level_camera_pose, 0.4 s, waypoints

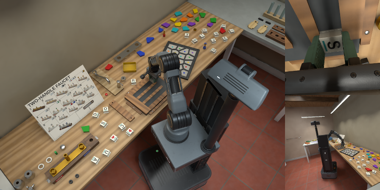R 64 1388 1115, 0 100 0, -73 0 68, 33. Base. Camera 1419, -1 82 57, 100 1 0
R516847529500600500427500568033 B500500500

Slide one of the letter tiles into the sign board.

R513847526500600500427500568045
